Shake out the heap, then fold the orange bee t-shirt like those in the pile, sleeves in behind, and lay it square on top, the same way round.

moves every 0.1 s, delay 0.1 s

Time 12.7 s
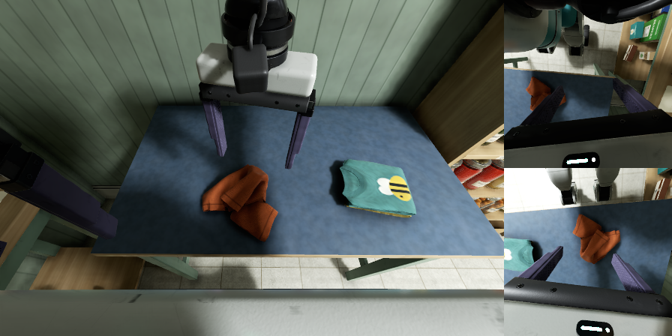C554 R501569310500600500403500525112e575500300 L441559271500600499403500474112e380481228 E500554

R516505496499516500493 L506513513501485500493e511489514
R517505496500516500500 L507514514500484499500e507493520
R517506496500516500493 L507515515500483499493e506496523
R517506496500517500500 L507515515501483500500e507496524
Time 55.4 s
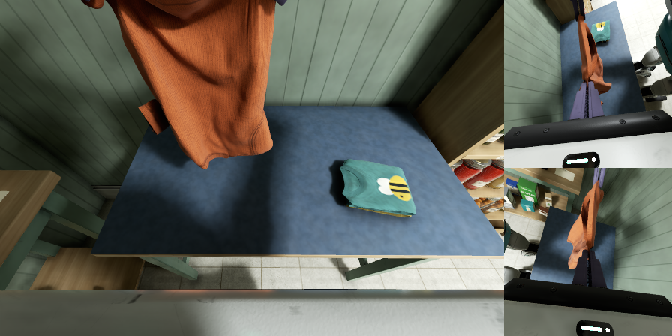C554 R504514326443579521500474597003e604493281 L455514326557579521500526403003e375504266 E500554

hold
hold
hold
hold
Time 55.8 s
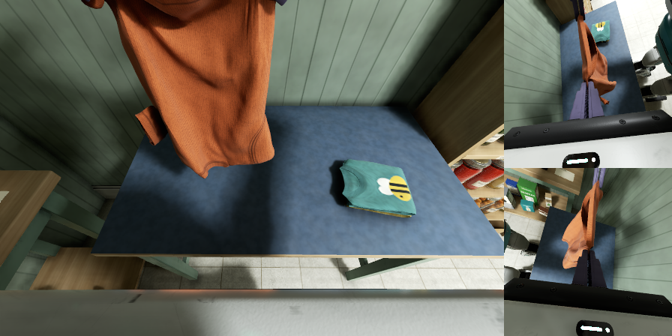C554 R504514326443579521500474597003e604493281 L455514326557579521500526403003e375504266 E500554

hold
hold
hold
hold
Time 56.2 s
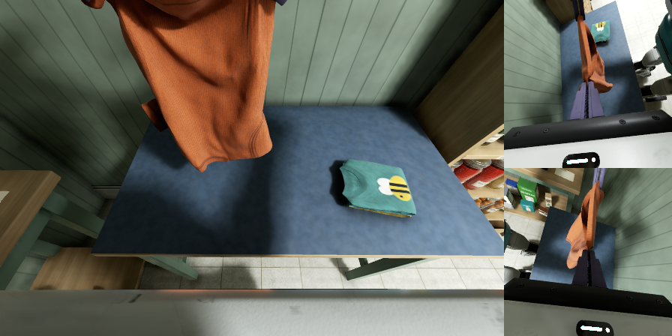C554 R504514326443579521500474597003e604493281 L455514326557579521500526403003e375504266 E500554

hold
hold
hold
hold
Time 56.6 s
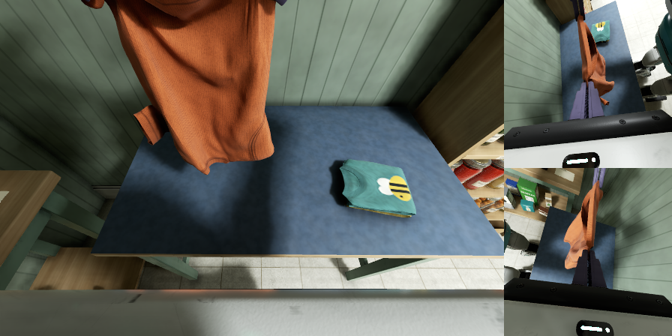C554 R504514326443579521500474597003e604493281 L455514326557579521500526403003e375504266 E500554

hold
hold
hold
hold
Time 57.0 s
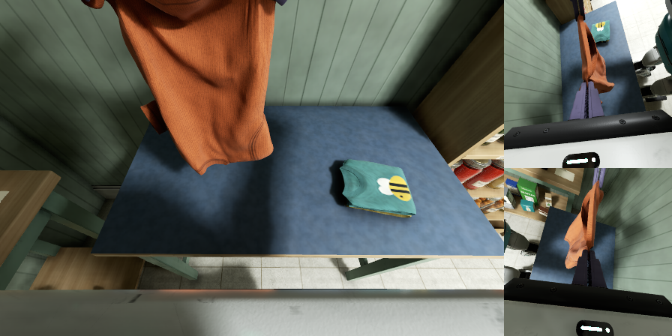C554 R504514326443579521500474597003e604493281 L455514326557579521500526403003e375504266 E500554

hold
hold
hold
hold
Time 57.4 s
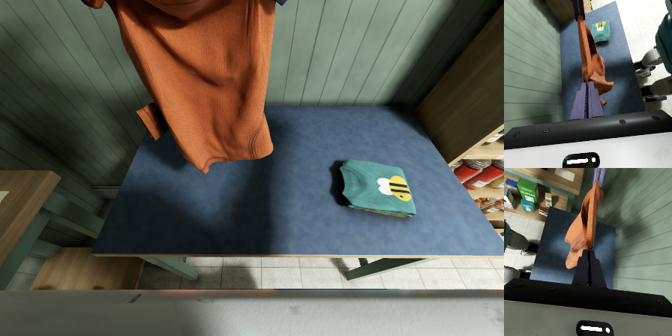C554 R504514326443579521500474597003e604493281 L455514326557579521500526403003e375504266 E500554

hold
hold
hold
hold
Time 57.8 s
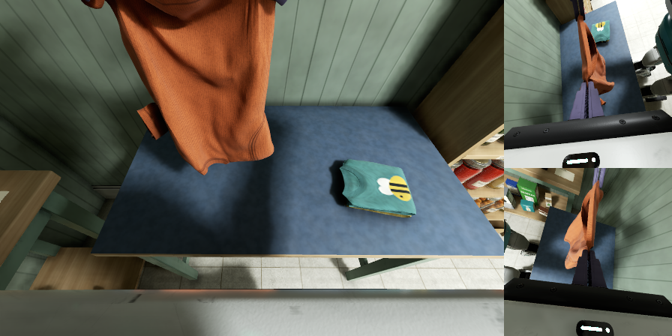C554 R504514326443579521500474597003e604493281 L455514326557579521500526403003e375504266 E500554

hold
hold
hold
hold
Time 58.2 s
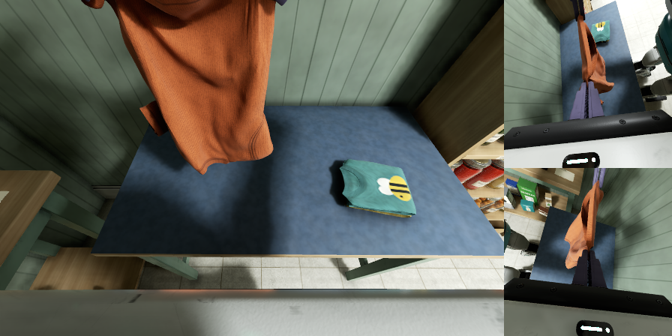C554 R504514326443579521500474597003e604493281 L455514326557579521500526403003e375504266 E500554

hold
hold
hold
hold
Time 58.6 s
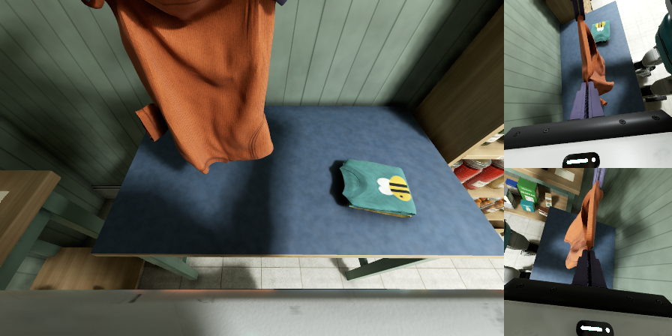C554 R504514326443579521500474597003e604493281 L455514326557579521500526403003e375504266 E500554

hold
hold
hold
hold
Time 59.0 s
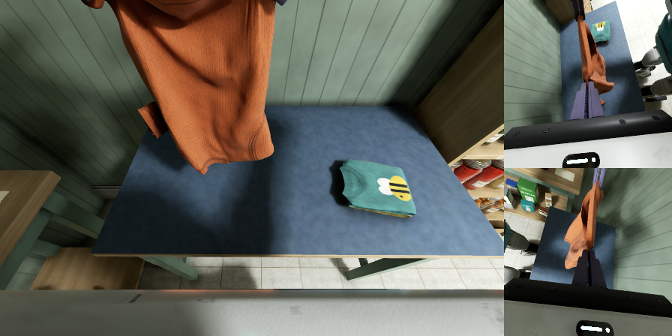C554 R504514326443579521500474597003e604493281 L455514326557579521500526403003e375504266 E500554

hold
hold
hold
hold
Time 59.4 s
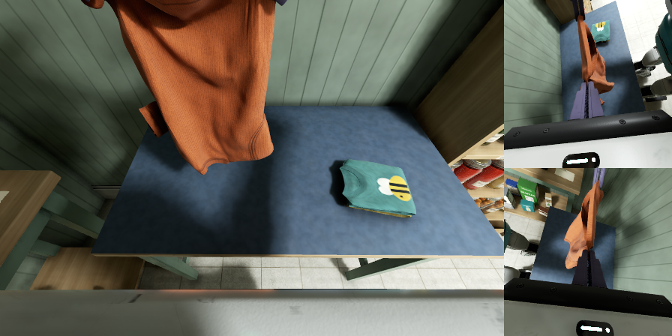C554 R504514326443579521500474597003e604493281 L455514326557579521500526403003e375504266 E500554

hold
hold
hold
hold
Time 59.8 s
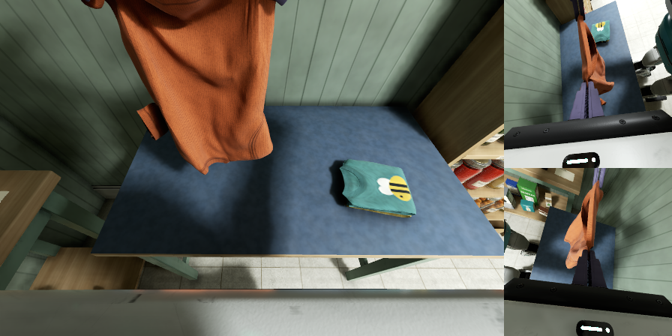C554 R504514326443579521500474597003e604493281 L455514326557579521500526403003e375504266 E500554

hold
hold
hold
hold
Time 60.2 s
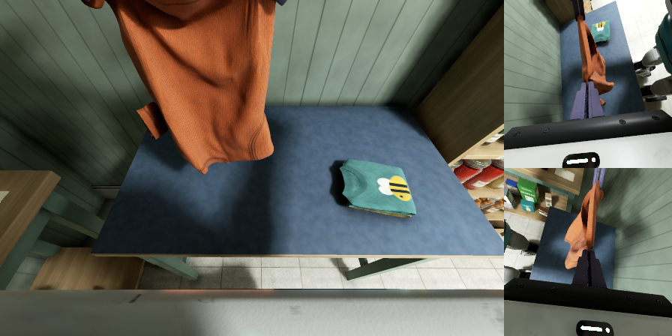C554 R504514326443579521500474597003e604493281 L455514326557579521500526403003e375504266 E500554

hold
hold
hold
hold
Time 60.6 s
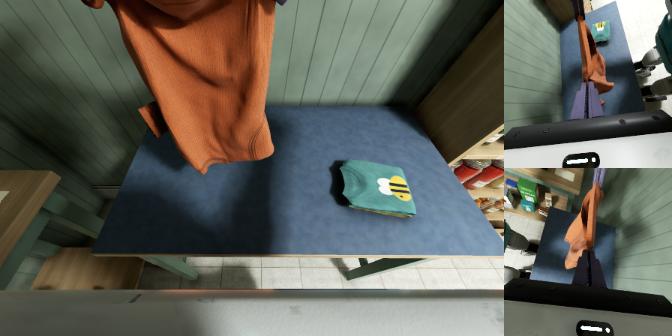C554 R504514326443579521500474597003e604493281 L455514326557579521500526403003e375504266 E500554

hold
hold
hold
hold
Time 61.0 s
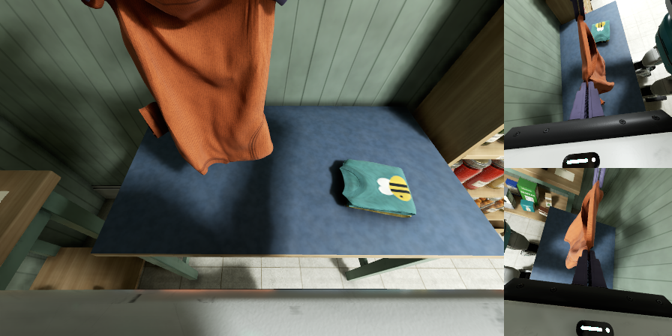C554 R504514326443579521500474597003e604493281 L455514326557579521500526403003e375504266 E500554

hold
hold
hold
hold
hold
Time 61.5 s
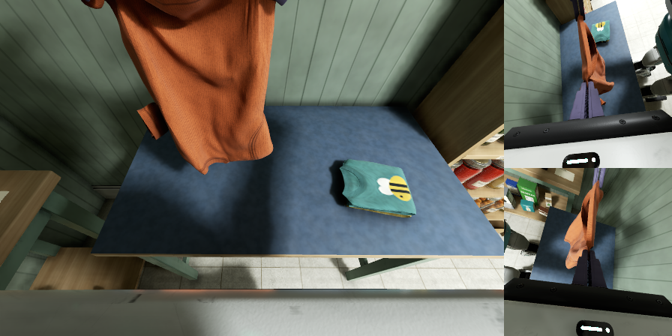C554 R504514326443579521500474597003e604493281 L455514326557579521500526403003e375504266 E500554

hold
hold
hold
hold
hold
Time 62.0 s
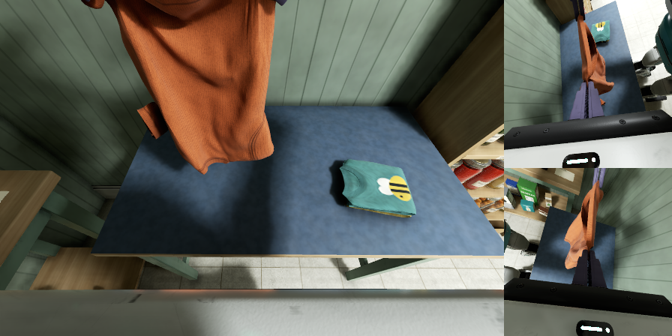C554 R504514326443579521500474597003e604493281 L455514326557579521500526403003e375504266 E500554

hold
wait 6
R502499499 L502501499
R504499498 L504502498500501501500
R506502495 L507503496
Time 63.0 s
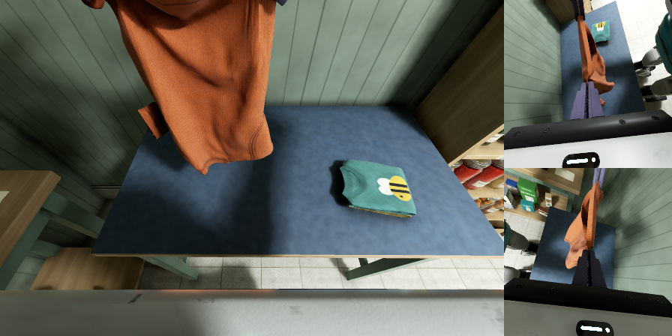C554 R505514325443579521500474597003e604493281 L456514326557579521500526403003e375504266 E500554

R509505493499500500500 L510505493
R513506491 L513507491
R515508490499500499500 L515508490
R517509488 L517509488499500500500
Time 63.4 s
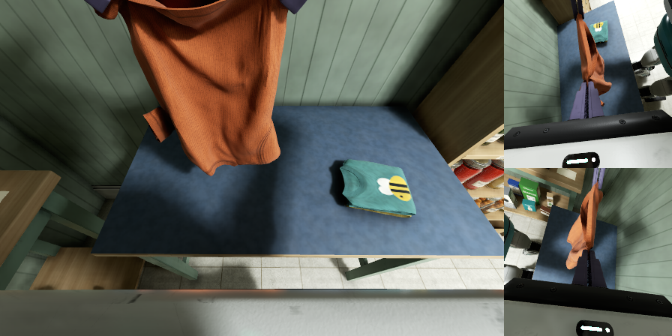C554 R509516322443579521500475597003e608495279 L460516323557580521499526403003e376504266 E500554

R519510487 L518510487
R520512486499500499500 L520511486499500501500e502495499
R521513486e517509484 L520512486
R521513486499500499500 L520513486
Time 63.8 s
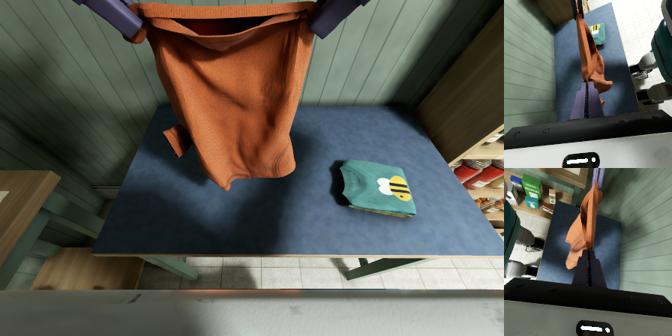C554 R517521317444580521501476597003e616500274 L468521317556580520499524403003e376503266 E500554

R521513486499500499500 L520514486499500500500
R520514486 L520514486
R519514487499500499500 L520513487499500501500
R517514488499500499500 L518513488
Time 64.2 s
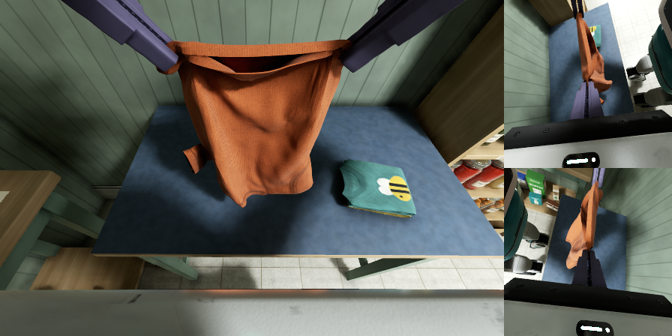C554 R526527311444581520501477597003e623506266 L477527311555581519499523403003e377502267 E500554

R516514489499500499500 L515514489
R514514490 L513514491499500500500
R511513492499500499500 L511513492
R508512495498500499500 L508512495499500500500
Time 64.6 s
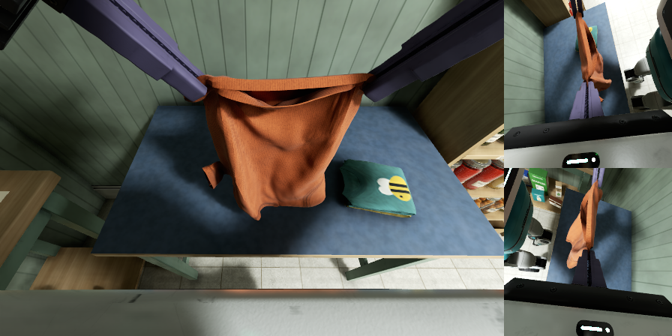C554 R533533306445581519501477597003e629512259 L484533306555582518499522402003e380500270 E500554

R504512497 L504512497
R500512499499499500500 L500512499499500500500
R497512500 L497512500499500500500
R495512501499500500500 L494512501499500500500
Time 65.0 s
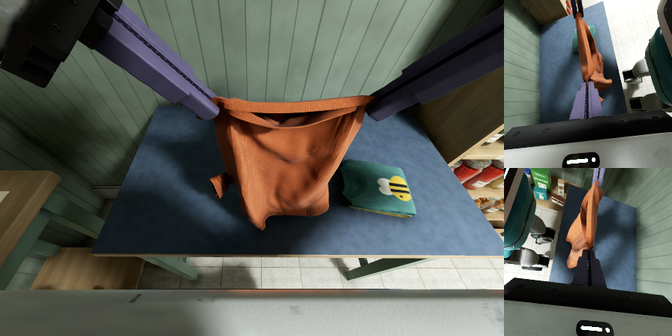C554 R535538304446582517500480598003e630515257 L486539305554582517499521402003e380501271 E500554

R492512501 L492512501499500500500
R490512501499500500500 L490512502499500500500
R489511502499500500500 L489511502499500500500
R489510502499500500500 L489510502
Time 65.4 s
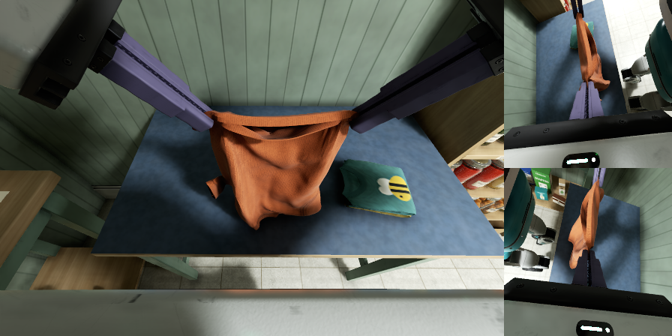C554 R532544305446582516500481598003e630515259 L483544305555582516499519402003e377505270 E500554

R489509502499500500500e496495506 L489509502499500501500e494505493
R489508503499500500500 L489508502498499501500e494504493
R489507503499500500500 L488507503e494506493
R488507504499500500500 L487507504499500500500
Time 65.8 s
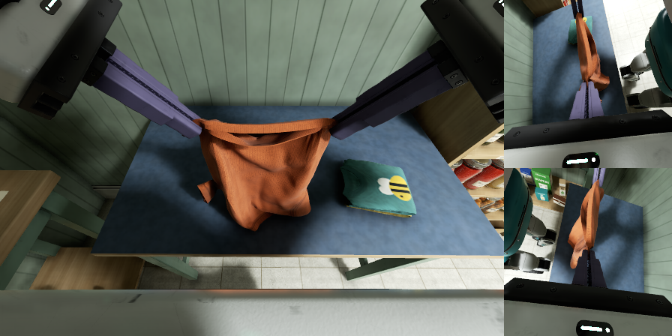C554 R527548306446583515500483599003e627513263 L478548306554583514499517401003e374508267 E500554

R486507505499500500500 L486507504499500500500
R485507506499499500500 L485507505
R485506506499499500500 L485507505499499501500
R484506506499500500500 L484507506498499501500
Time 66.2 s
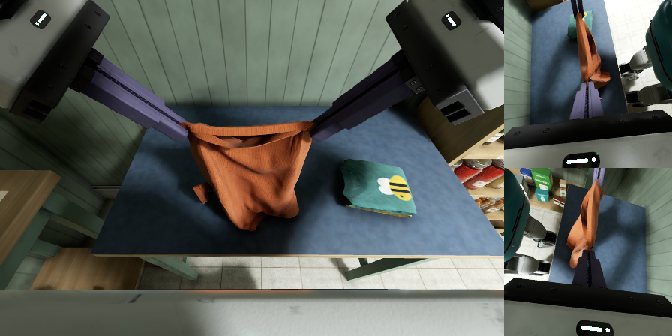C554 R521551308446583513500485599003e624512268 L472551308554583513500516401003e371512264 E500554

R483506507499500500500 L483506506
R483506507499499500500 L482506506499499501500
R483506508499499500500 L482506507499499501500
R483506508499499500500 L483506507499499501500
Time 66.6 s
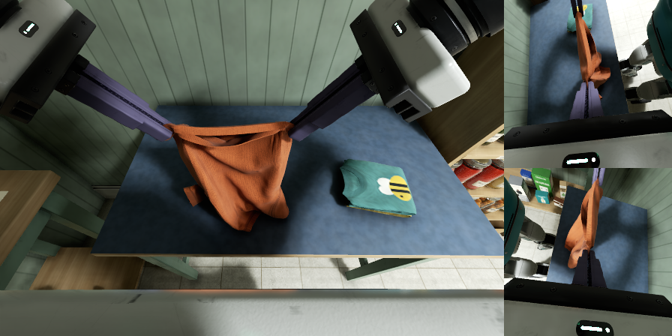C554 R514554311446584511499487599003e619510276 L464554310553584512501514401003e369516261 E500554

R482506508499499499500 L483506507499499501500
R482505508499499499500 L483505506499499500500
R483505508e485494513 L483505506499499500500
R485504508499500500500 L484504506499499501500
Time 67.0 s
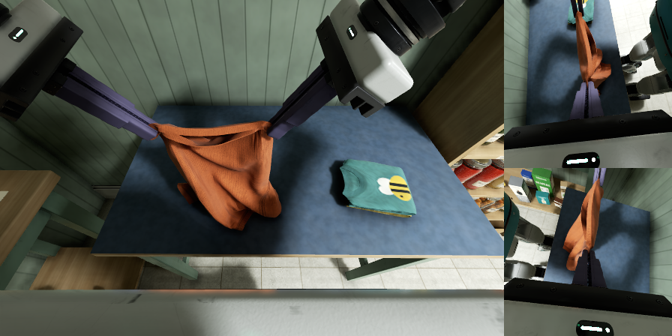C554 R506556314447585508497489599003e612508283 L457556313553584511502512401003e367519258 E500554

R486503507499499500500 L485504507499499501500
R486504506 L486504506499499501500
R486504507 L487504505499499501500
R488503506499500499500 L488503504499499501500
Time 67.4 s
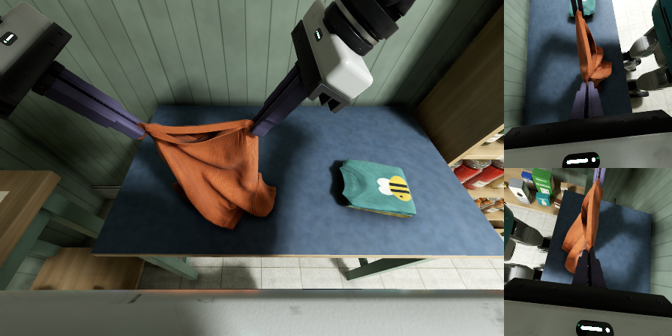C554 R499558317447585506496490599003e605507288 L450559316552585510503510401003e366521256 E500554

R490502505 L490503504
R492502504 L492502504
R494502503500499500500 L493501503499499500500
R496501502 L495501502
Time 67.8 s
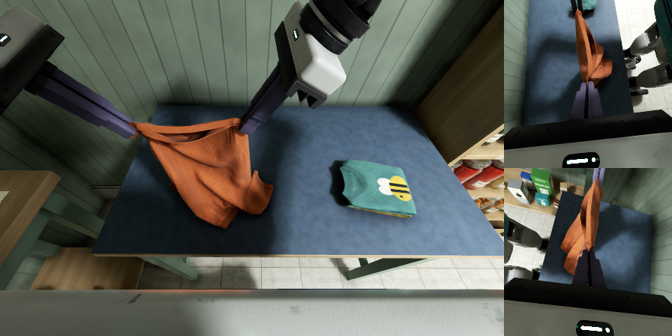C554 R495560320448585506496491600003e601507292 L445560318551586510504509401003e365522255 E500554

R497500501 L497501501
R498500501
hold
hold
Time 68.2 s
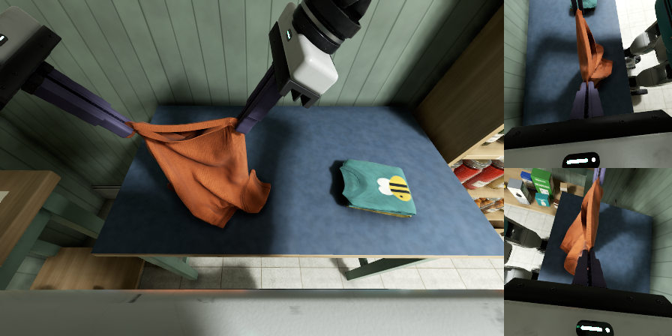C554 R493560321448585505495491599003e599507293 L444560318551586510505509400003e365522254 E500554

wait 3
R501500502 L501500502
R501501505 L501500505
R501501508 L501501508501500500500
R501502511 L501502511
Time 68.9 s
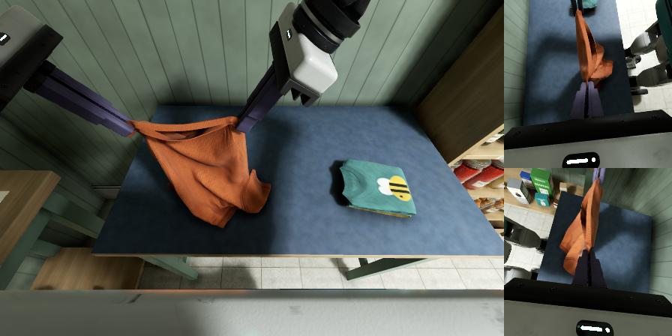C554 R493560322448585505495491599003e599507293 L444560319551586510504509400003e366522255 E500554

R501502513501500500500 L501502514501500500500e503496507
R501502516 L501502517501500500500e505494510
R501503518501500500500 L501502519e505496511
R502503519502501499500 L502503520502500501500e506497513
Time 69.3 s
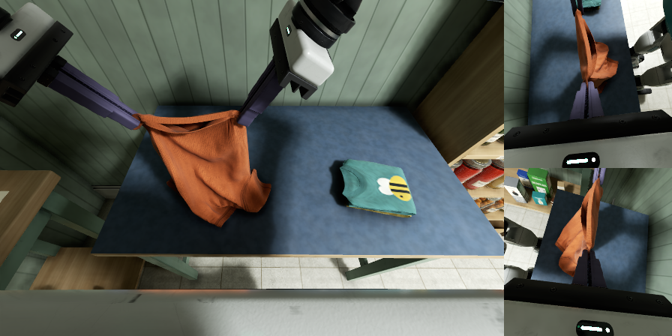C554 R494561328448585506495490599003e598508294 L444561325551585511504510401003e367520259 E500554

R502503520 L502503520e506496512
R502503520 L502503520502500500500
R503504519502500500500 L502503520
R503503518 L502504519501500501500
